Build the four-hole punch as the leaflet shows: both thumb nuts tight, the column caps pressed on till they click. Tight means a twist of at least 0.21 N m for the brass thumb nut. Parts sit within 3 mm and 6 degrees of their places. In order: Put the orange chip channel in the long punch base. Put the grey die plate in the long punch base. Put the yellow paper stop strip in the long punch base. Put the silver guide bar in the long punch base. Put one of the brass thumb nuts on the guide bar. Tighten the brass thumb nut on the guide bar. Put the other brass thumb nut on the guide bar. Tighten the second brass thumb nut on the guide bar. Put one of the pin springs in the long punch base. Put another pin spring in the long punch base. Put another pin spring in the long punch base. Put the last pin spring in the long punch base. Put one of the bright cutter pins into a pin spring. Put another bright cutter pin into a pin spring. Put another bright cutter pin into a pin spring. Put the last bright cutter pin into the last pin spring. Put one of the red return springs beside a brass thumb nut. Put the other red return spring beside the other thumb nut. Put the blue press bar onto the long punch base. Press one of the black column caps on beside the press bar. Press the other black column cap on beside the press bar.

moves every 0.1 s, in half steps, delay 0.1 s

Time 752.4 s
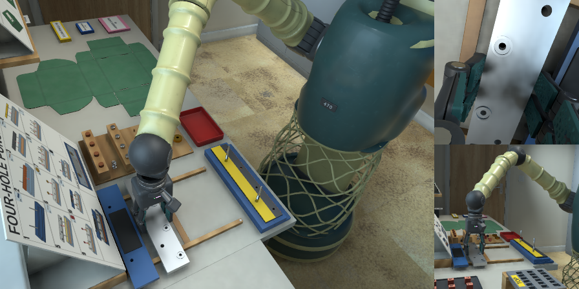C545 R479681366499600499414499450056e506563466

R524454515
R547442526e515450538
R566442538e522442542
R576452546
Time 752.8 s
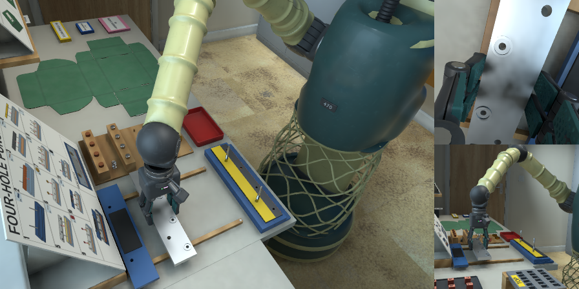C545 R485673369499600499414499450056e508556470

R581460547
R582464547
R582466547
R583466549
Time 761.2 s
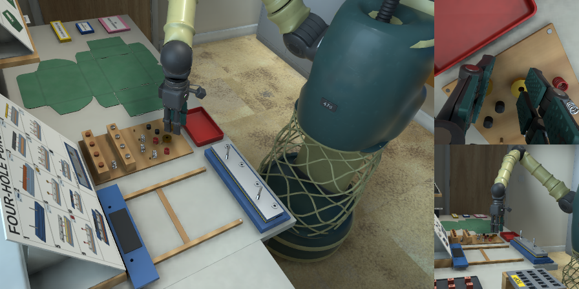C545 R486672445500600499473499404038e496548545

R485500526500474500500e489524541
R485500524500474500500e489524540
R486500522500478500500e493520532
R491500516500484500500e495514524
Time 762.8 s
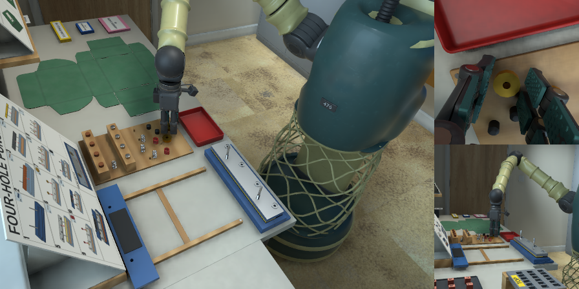C545 R481681453500600499501499400038e491557552

hold
R502498500500500500478
hold
hold
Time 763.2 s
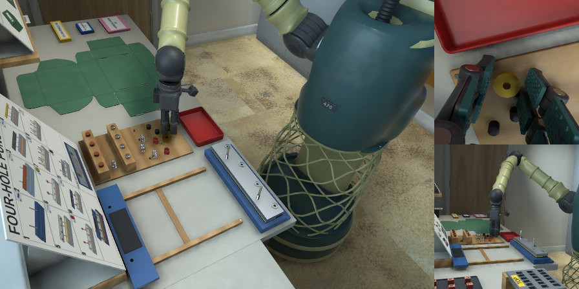C545 R481681453500600499501499400034e491557552

R500500500
R500498500
R500494500
R507480494e503496503
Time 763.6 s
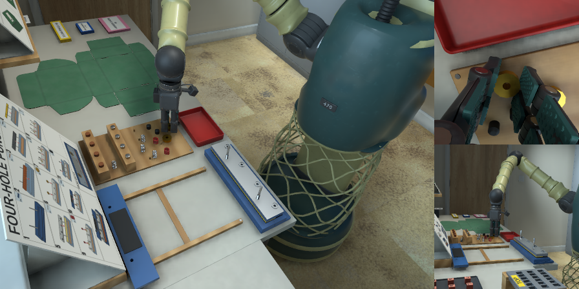C545 R481681453500600499501499400025e491557553

R521456483e511484502
R538442469e520472487
R555444455e522464468
R566454448e522464452
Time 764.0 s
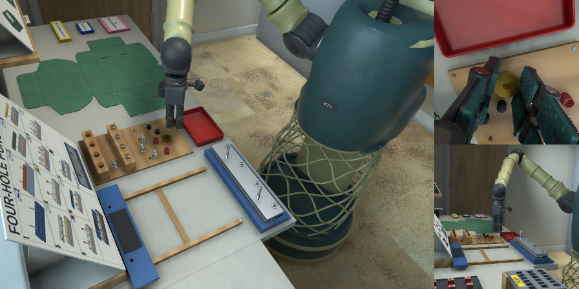C545 R487672448499600499501499400025e493553552

R569462443e521466446
R571466443e522468444
R573466442e522470444
R573464442
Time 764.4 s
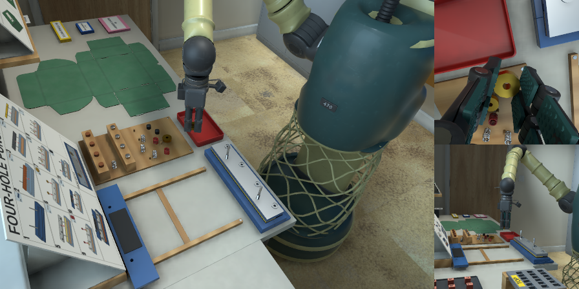C545 R502663436499600499501499400025e498545540

R571464443
R571468441
R571474441
R562486449
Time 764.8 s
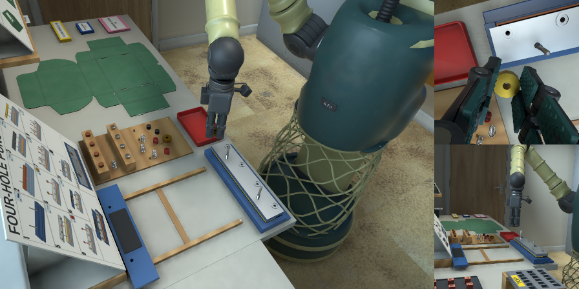C545 R518656423499600499501499400025e505538527

R547506463e510496453
R528514477
R510510490
hold
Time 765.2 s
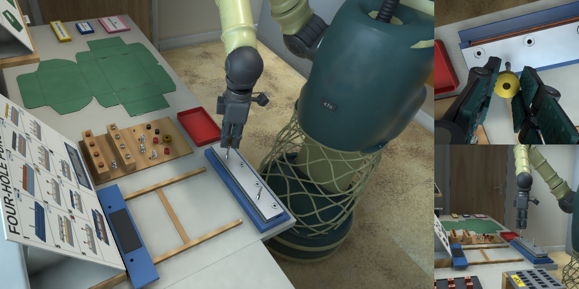C545 R526657416500600499501499400025e509536516

hold
hold
hold
R500510500
R500522500
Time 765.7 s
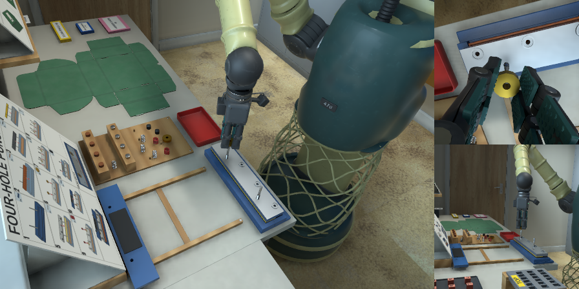C545 R526657416500600499501499400025e509536516

R502530500
R502530500
R500528500
R500528500
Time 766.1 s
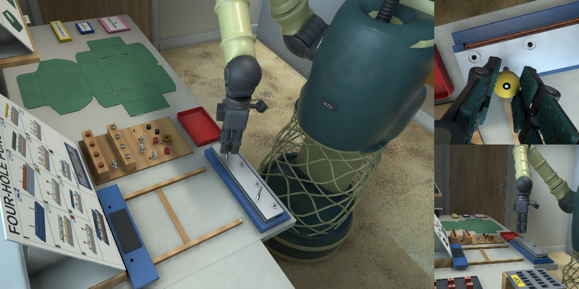C545 R527662416500600499501499400025e508537513

R500528500
R502528500
R502522500
R500514502
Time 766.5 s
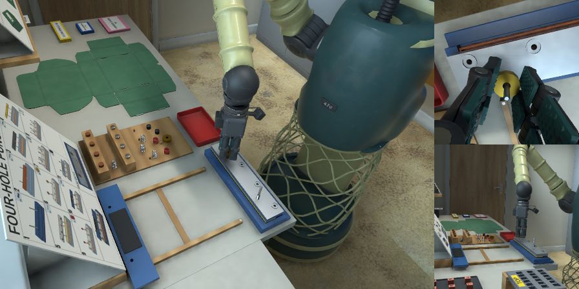C545 R526669416500600499501499400025e507539509

hold
hold
R500504500500546500500e524484486
R500504500500592500500
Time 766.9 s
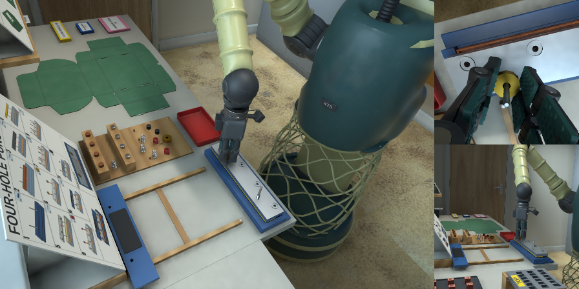C545 R526670416500600499501499400025e507539508

R500504500500608502500
R500504500502610502500
R500504500502610502500
R500502500500610502500
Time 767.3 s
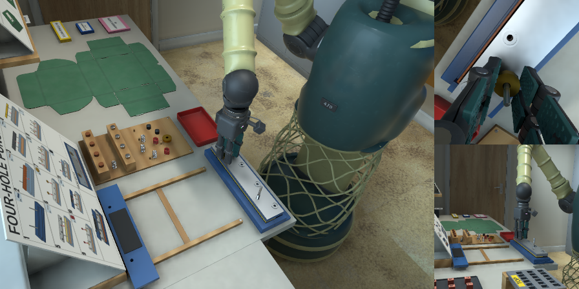C545 R527670416500600499433499426025e521529502

R500502500500610502500
R500502500502608502500e587470449
R500502500503608503500
R500502500503608503500
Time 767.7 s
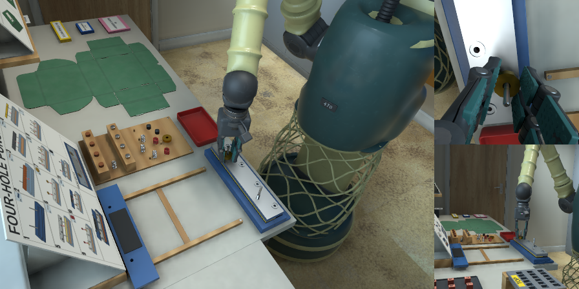C545 R527670416500600499400500499025e539521492

R500502500500610502500
R500502500500608502500
R500502500501608504500e583496448
R500502500503608503500
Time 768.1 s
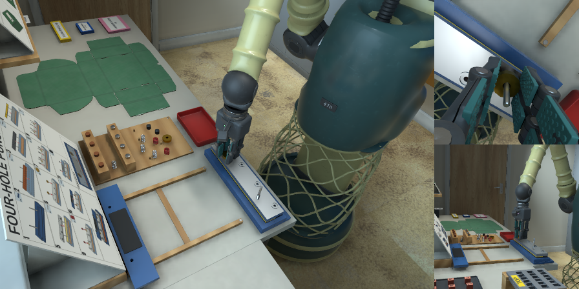C545 R527670416501600500431500572025e557518482

R500502500502608502500
R500500500500608502500
R500500498500602502500e574512454
R500500498502596502500e546510469
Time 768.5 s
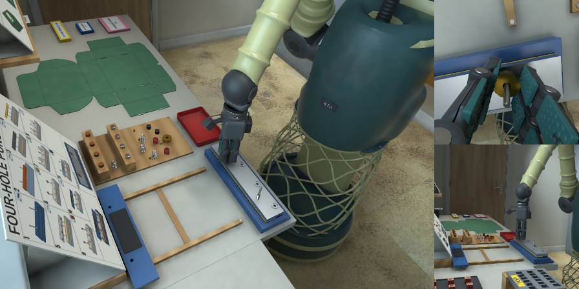C545 R527670416501600500506500600025e574518472

R500500498500594502500e518504488
R500500498500594502500e507502494
R500500498500594500500e500500498
R500500498500594500500e503502497
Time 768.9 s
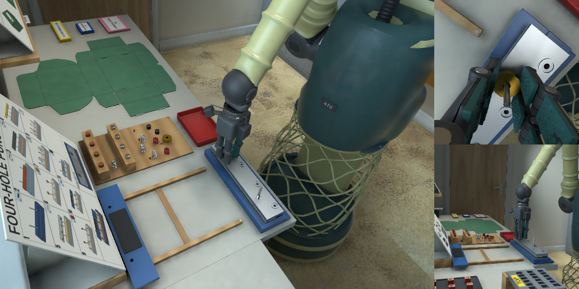C545 R527670416501600500571499571025e580519468

R500500498500594502500e500500500
R500500498500592502500e500500500
R500500498500592500500e498500502
R500500498500594500500e498500502
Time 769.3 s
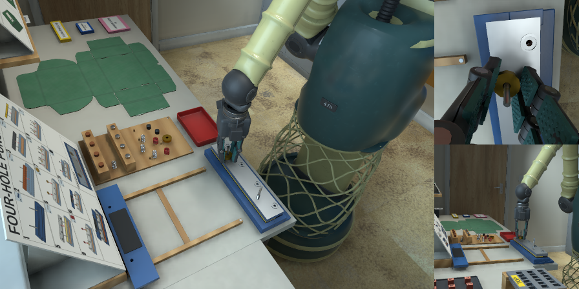C545 R527670416501600500600499507025e580519468

R500500498498594500500e498498502
R500500498498572502500e497498503
R500498498500534502500
R500498498500508500500
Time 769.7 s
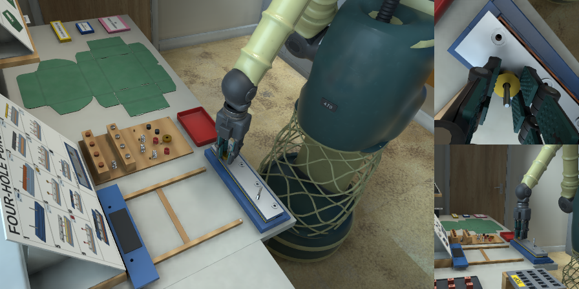C545 R527670416501600500583499445025e580519468

hold
hold
R500500498500490500515
R500500498500478500513
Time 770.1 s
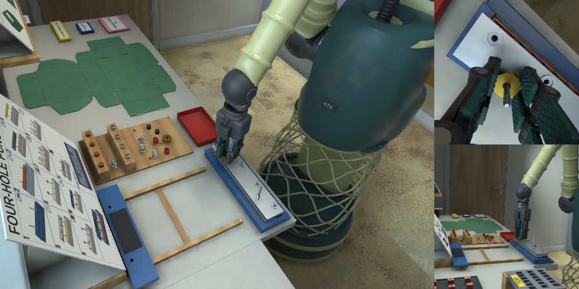C545 R527671416501600500581499441025e580519468

R500500500500444500500
R500498500500410500500e432490542
R500498502500396498500
R500500502500394498500
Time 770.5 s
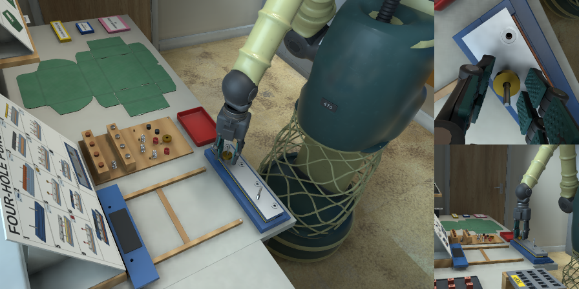C545 R527670416500600500598500478038e571518473

R502502500500394500500e420504545
R502500500500396500500
R498500500502396500500
R500500500502396500500e418516543
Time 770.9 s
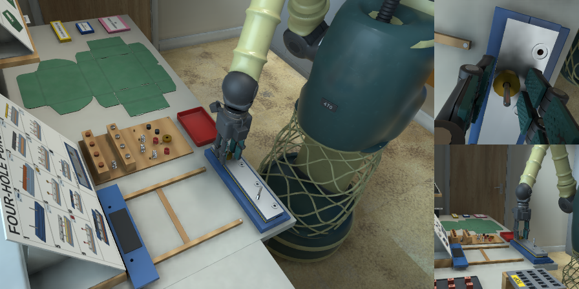C545 R527670416500600500583500556038e554518483

R502500500500394498500
R500500502500394498500
R500500500500396498500e420530543
R502500498502396498500
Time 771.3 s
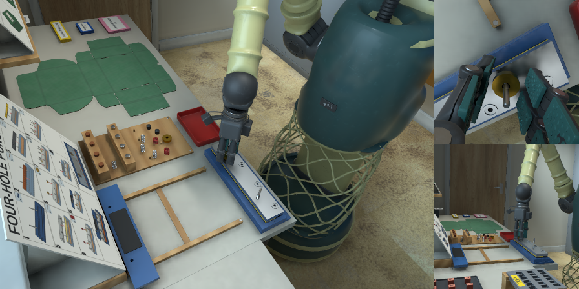C545 R526671416500600501516499599038e537522493

R500500500502394498500e417540541
R500500502500394498500e419544541
R502500500500396500500e425546538
R502500500500396500500
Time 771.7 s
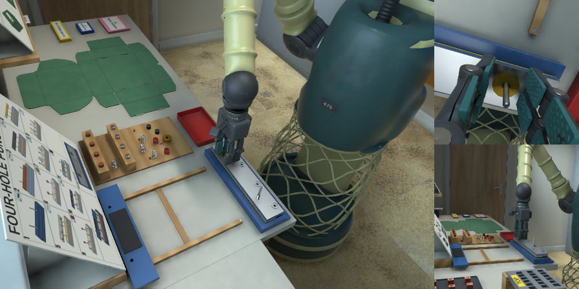C545 R526670416500600501440499580038e519531502

R502500500500394498500
R502500500500394498500e433554532
R500502500500396498500
R500502500500396498500e446554523
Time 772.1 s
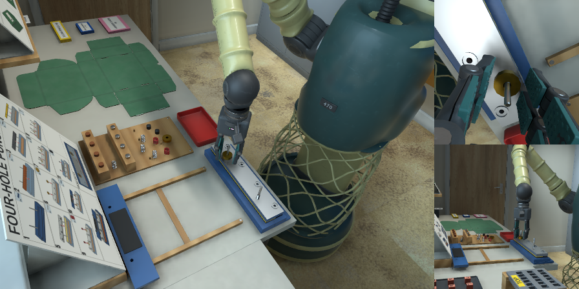C545 R527670416499600500401499512038e504542509

R502500500500394498500
R502500502500394500500e455550518
R500500500500394500500
R500500500500394498500e464548514
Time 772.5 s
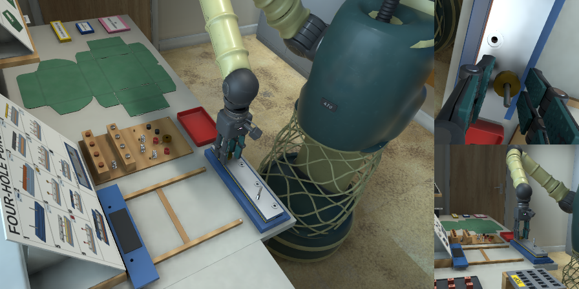C545 R527670416499600499422499437038e493553514

R502500500500394498500
R502500500500394498500e470546511
R502500500500394498500
R502502500500394498500e473544508
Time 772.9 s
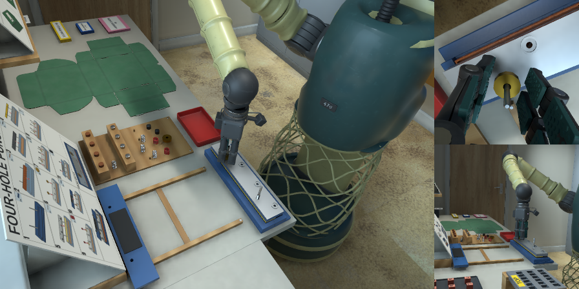C545 R527670416500600499492499400038e486563517

R502500500500394498500
R500500500500394500500e479538505
R500500500500394500500
R500500500500394498500e482536504
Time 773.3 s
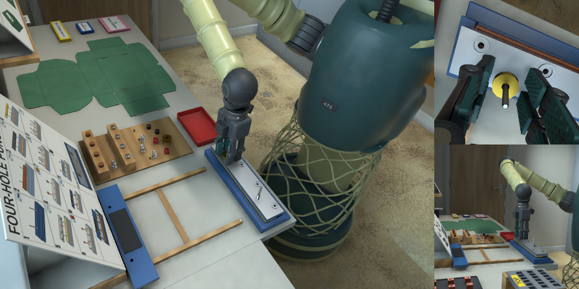C545 R527670416500600500566499425038e480572518

R502500500500396498500
R502502500500402498500e486530501
R502500500500438498500
R500500500500478500500
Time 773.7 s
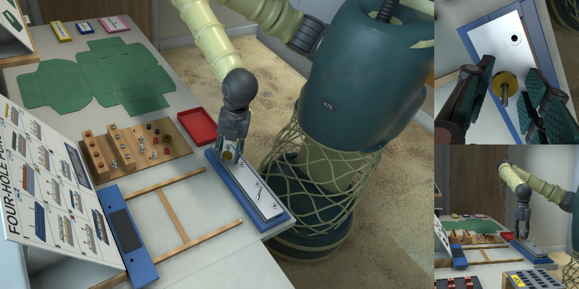C545 R527670416501600500600499493038e477579519

R500500500500496500500
hold
hold
R500498500500508500478
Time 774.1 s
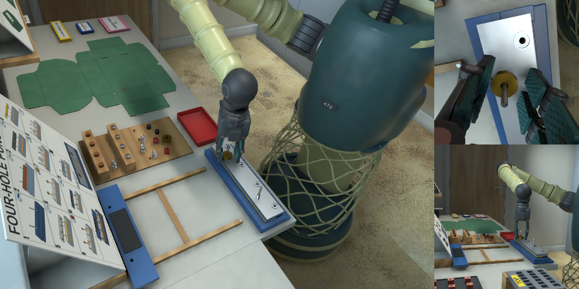C545 R527671416501600500600499504038e477580519

R500498500500522500500
R502500500500556502500e506486499
R504500499500588502500
R504500501500602502500e516470496
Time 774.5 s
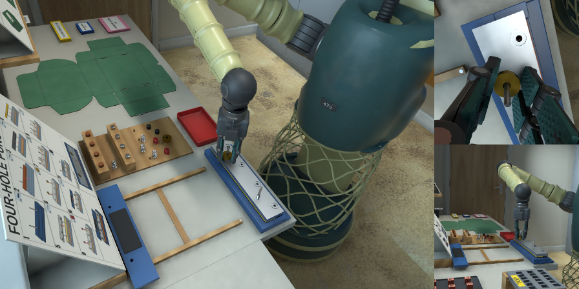C545 R526670416501600500598499482026e477578519

R504500501500604502500
R504500501502604500500e517466494
R504500501502604500500e517468492
R504500501500606502500
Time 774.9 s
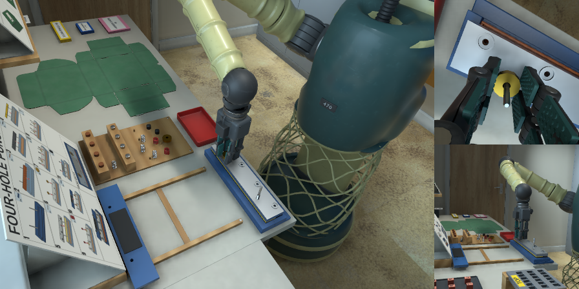C545 R526670416500600499558499419026e481571518

R502500502500608502500e526460490
R502500502502606502500
R502500500502606500500e528460487
R502500500502606502500e529460485
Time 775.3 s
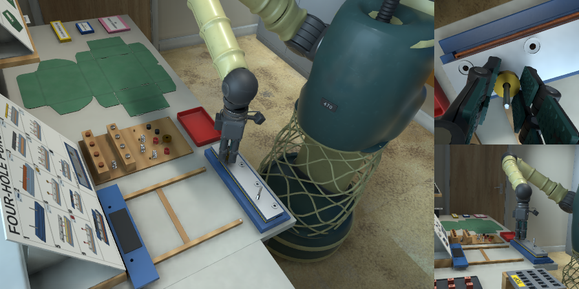C545 R526670416500600499482499402026e486562517

R502500502502606502500
R502500502500606502500e539452483
R502500502500604502500
R502500502502604502500e546450477
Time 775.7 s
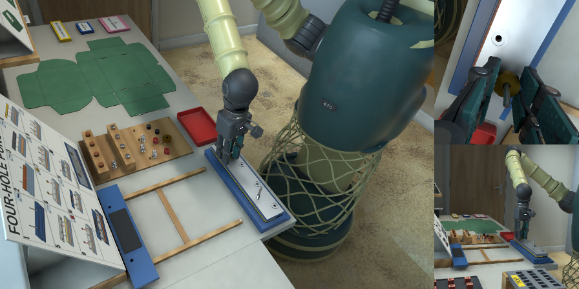C545 R526671416500600499417499445026e493553514

R502500502502604502500
R500500502500604502500e553448473
R500500502500604502500
R500500502502604502500e564448467
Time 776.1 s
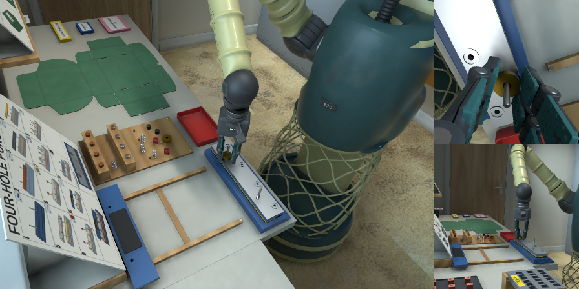C545 R526671416500600499402500521025e504542509

R500500500502604502500
R500500500502606502500e574452463
R500500502501606504500
R500500502501604504500e581456459
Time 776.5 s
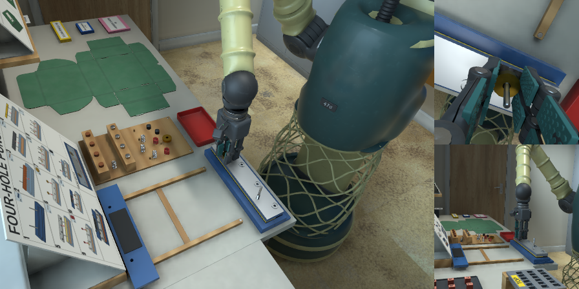C545 R526671416501600500446500584025e518531502

R500500500502604502500
R500500500502604502500
R500500500502604502500e586470454
R500500500503602503500
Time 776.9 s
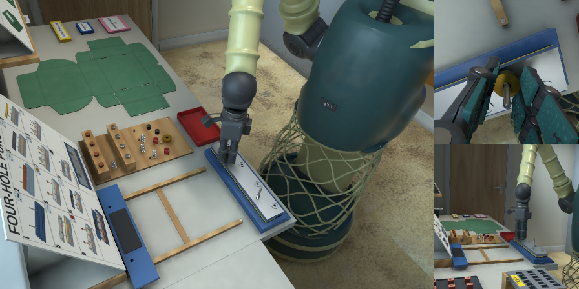C545 R527671416501600500523500597025e535523494

R500500500502604502500e584480454
R500500500500604502500e580484455
R500500500500604502500e582488453
R500500500502604502500e581494451
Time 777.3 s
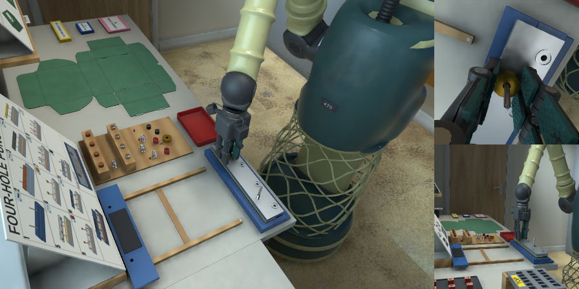C545 R527671416502600500585499552025e552519484

R500500500503604503500
R500500498502602502500e583502450
R500500498500596502500e572506457
R500500498500560502500
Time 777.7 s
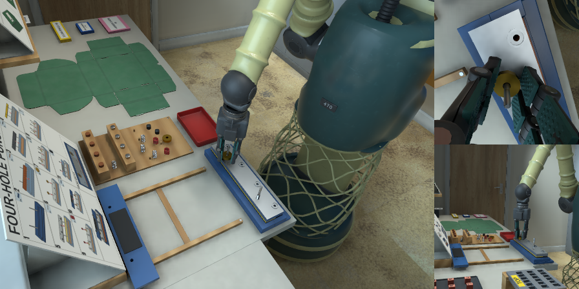C545 R527671416502600500597498475025e569518474

hold
hold
R500500498500490502514
R500500498500478502512
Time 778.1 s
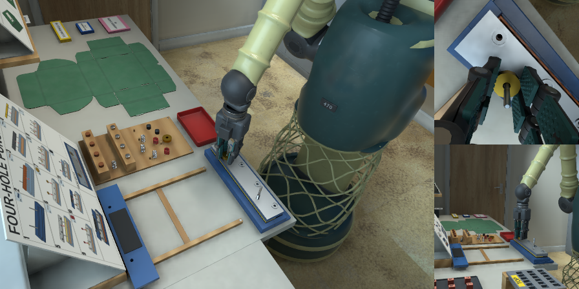C545 R527671416501600500587499450025e575519471

R500500500500444500500e457494526
R500500502500410500500
R498500502500396500500e422498546
R502500500500394500500
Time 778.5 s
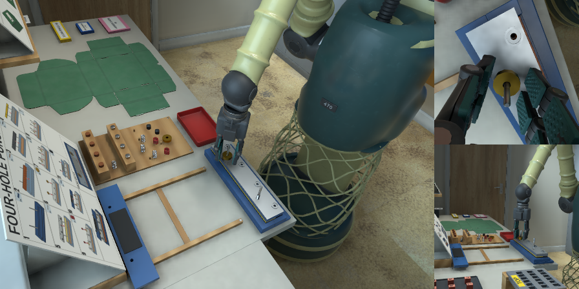C545 R526671416501600500599499489037e567518476

R502498500500392498500
R500500502502394498500e418510545
R500500500502396500500
R500500498500396500500e418520543
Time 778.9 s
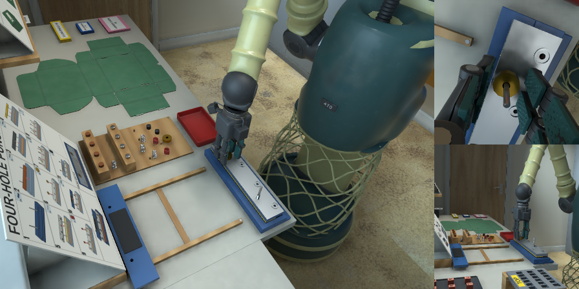C545 R527671416501600501576499564037e550519486

R502500500500396498500
R500500502500394498500
R500500500500394498500e418536543
R502500500500396498500
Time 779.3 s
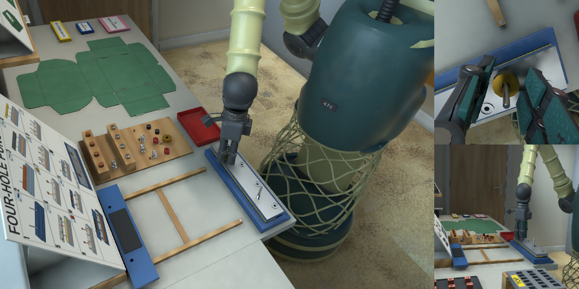C545 R526671416500600501506499600037e532524495

R500502500500396500500e421544539
R502500500500394500500
R502500500502394498500e426552533
R502500500502394498500
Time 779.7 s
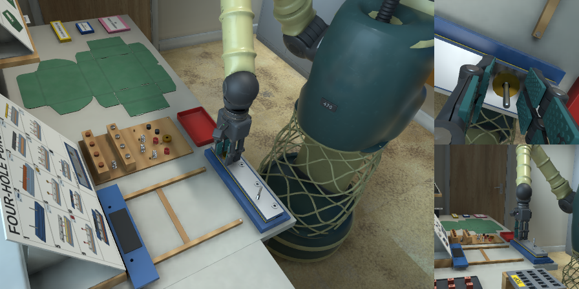C545 R526671416499600500432499574037e515533504

R500502500500394498500e437554529
R502500500500394498500
R502500500500394498500e444554525
R500500500500396498500
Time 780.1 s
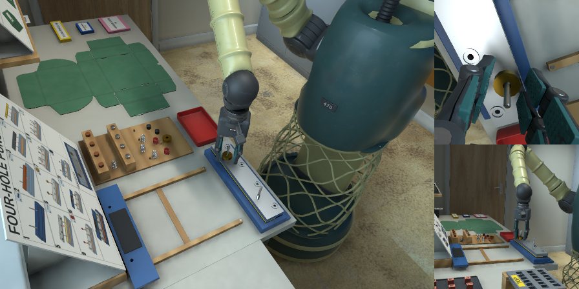C545 R527671416500600500400500501037e501545510

R500502500500396500500e453552521
R502500500500396500500
R502500500500394498500
R502500500500394498500e464546514
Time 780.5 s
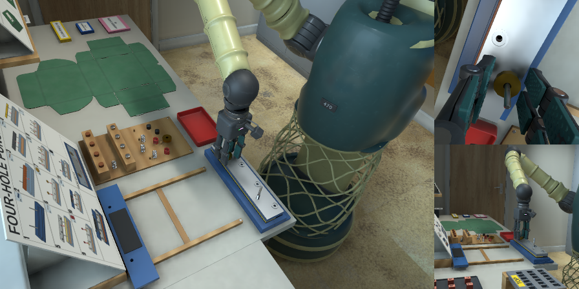C545 R526671416499600500429499429037e491556514

R500500500500394498500
R500502500500394498500e472544511
R502500500500394498500
R502500500500394498500e477540507
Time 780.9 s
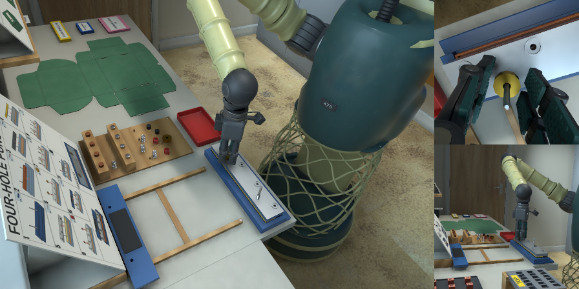C545 R526671416500600499502499400037e484566517

R502500500500394498500
R502502500500396498500e481536504
R500500500500396498500
R500500500500398498500e482534504
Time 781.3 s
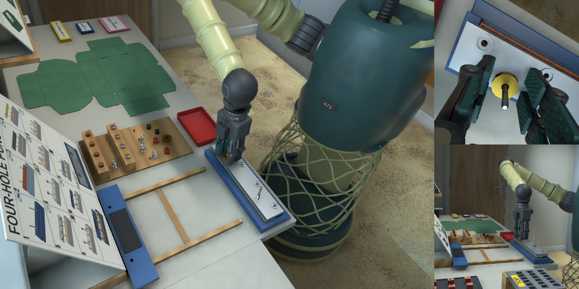C545 R527671416501600500574499432037e480574518

R502500500500398498500
R502500500500402498500e488528501
R500500500498434500500
hold
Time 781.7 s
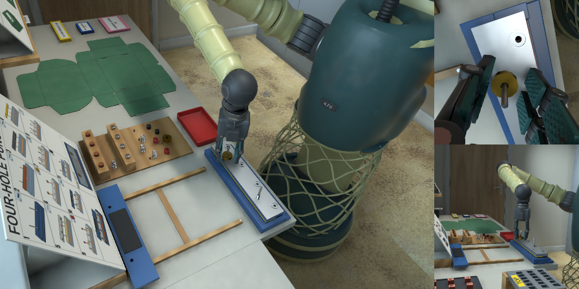C545 R527671416501600500600499503037e476580519

R502500500500496500500
hold
R502500500500500500478
R500498500500506500500
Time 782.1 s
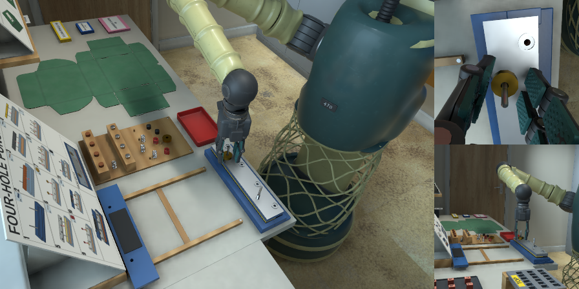C545 R527671416501600500599499514037e476581519

R500498500500516500500
R504498501502548500500e504490499
R504498501502584500500
R504500501500602502500e514472497
